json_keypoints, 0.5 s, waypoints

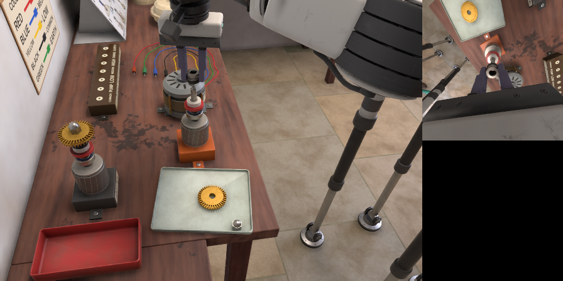R 625 -158 219, -1 0 -100, 91 -42 -1, 24. Camera 785 413 609, -24 -68 -70, -95 32 1
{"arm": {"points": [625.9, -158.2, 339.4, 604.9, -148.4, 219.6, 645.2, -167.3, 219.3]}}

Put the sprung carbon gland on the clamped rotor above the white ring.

{"arm": {"points": [625.8, -157.5, 308.3, 615.9, -153.8, 188.3, 634.0, -162.3, 188.2]}}
